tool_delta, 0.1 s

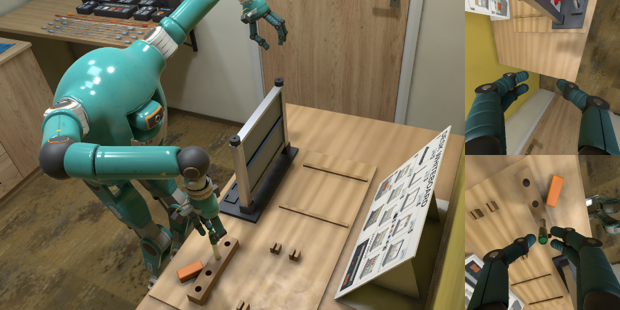R -171 833 681, -1 100 -1, -66 0 75, 22, tips 0 -19 144, 12 20 146, -12 20 146. L 41 641 1268, 40 89 -21, -78 46 43, 45, tips 0 32 146, 12 -30 146, -12 -30 147. Base. Camera 980, -9 65 75, 99 14 0

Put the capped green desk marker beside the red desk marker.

R499500504500500500506t500496502i500501501m500502501 L500500500t500499500i500500500m500501500 B500500500
